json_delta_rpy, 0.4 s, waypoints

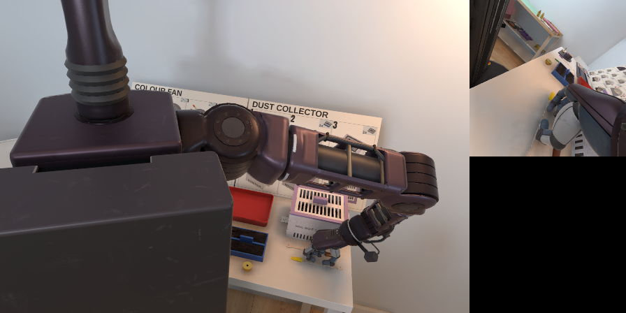R 173 -450 2, 3 6 -100, 43 90 6, 8, tips 15 25 91, 15 54 92, 6 36 62, -8 33 56, -18 32 50. Base. Camera -360 -62 722, 81 -22 -55, -23 -97 5

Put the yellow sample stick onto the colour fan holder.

{"arm": {"position": {"x": 0.5, "y": -0.2, "z": -1.6}, "rotation": {"roll": -0.1, "pitch": 0.0, "yaw": 0.0}, "thumb": {"thumb_x": 0.0, "thumb_y": -0.2, "thumb_z": 0.1}, "index": {"index_x": 0.0, "index_y": 0.0, "index_z": -0.1}, "middle": {"middle_x": 0.0, "middle_y": 0.0, "middle_z": 0.1}, "ring": {"ring_x": 0.0, "ring_y": -0.1, "ring_z": 0.0}, "little": {"little_x": 0.4, "little_y": 0.4, "little_z": -0.7}}, "base": {"forward": 0.0, "left": 0.2, "turn_left": 0.0}}
